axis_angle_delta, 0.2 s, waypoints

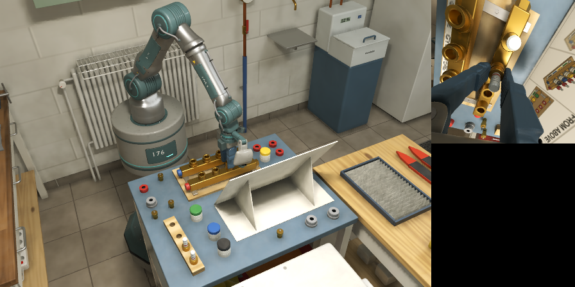R 488 190 951, 0 1 -100, 100 9 0, 26. Base. Camera 1512 -313 1973, -72 31 -63, 43 90 -5

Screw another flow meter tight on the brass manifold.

position: -0.1 -0.6 0.1; rotation: -0.02 0.01 -1.00 27.0; gripper: 1.5
base: 0.0 0.0 0.0
